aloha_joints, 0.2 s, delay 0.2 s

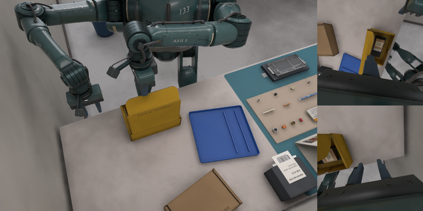R joints 121 55 -118 103 -74 84 23, 453 -281 143, 1 0 -100, 35 -94 0, 40. L joints 114 -3 -86 67 105 -101 3, 452 -78 272, 11 3 -99, -93 -36 -11, 0. Torso joints 308. Base. Camera 864 -17 865, -52 -2 -86, -2 100 -1
[1.991, -0.057, -1.499, 1.171, 1.834, -1.765, 0.053, 0.00, 2.107, 0.952, -2.059, 1.794, -1.289, 1.466, 0.398, 0.36, 0.308, 0.000, 0.000, 0.000]

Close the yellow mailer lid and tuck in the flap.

[1.865, -0.026, -1.542, 1.265, 1.843, -1.674, 0.104, 0.00, 2.109, 0.950, -2.058, 1.790, -1.287, 1.469, 0.397, 0.36, 0.307, 0.000, 0.000, 0.000]
